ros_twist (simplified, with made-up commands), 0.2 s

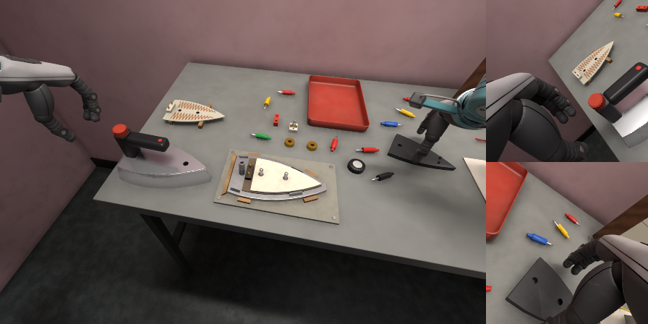R 522 -437 841, 0 0 -100, 75 -66 0, 83, tips 15 -2 125, 24 96 125, 6 96 125. L 546 244 937, 0 0 -100, -94 35 0, 38, tips 15 -20 125, 24 -73 126, 7 -74 126. Base. Camera 212 -8 1205, 63 -7 -77, -10 -99 0

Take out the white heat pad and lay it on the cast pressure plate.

right_twist: {linear: {x: -0.026, y: 0.190, z: 0.110}, angular: {x: 0.00, y: -0.01, z: 0.25}}
right_gripper: {position: 0.082}
right_thumb: {thumb_x: 0.000, thumb_y: 0.000, thumb_z: 0.000}
right_index: {index_x: 0.000, index_y: 0.000, index_z: 0.000}
right_middle: {middle_x: 0.000, middle_y: -0.007, middle_z: 0.000}
left_twist: {linear: {x: 0.000, y: 0.000, z: 0.000}, angular: {x: 0.00, y: 0.00, z: 0.00}}
left_gripper: {position: 0.038}
left_thumb: {thumb_x: 0.000, thumb_y: 0.000, thumb_z: 0.000}
left_index: {index_x: 0.000, index_y: 0.000, index_z: 0.000}
left_middle: {middle_x: 0.000, middle_y: 0.000, middle_z: 0.000}
cmd_vel: {linear: {x: 0.000, y: 0.000}, angular: {z: 0.00}}
